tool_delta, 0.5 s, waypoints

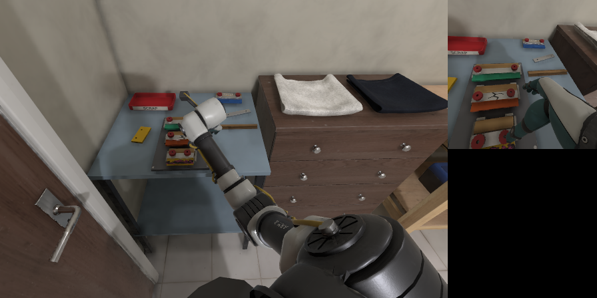R -92 542 609, -47 88 5, 41 17 90, 96, tips 15 -12 123, 21 106 124, 4 106 125, -13 107 122, -28 104 102. Base. Head -39 44. Camera 633, 1 71 70, 100 -1 0

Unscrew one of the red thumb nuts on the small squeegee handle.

R546424519487457487500r500500500 B500500500 E501500
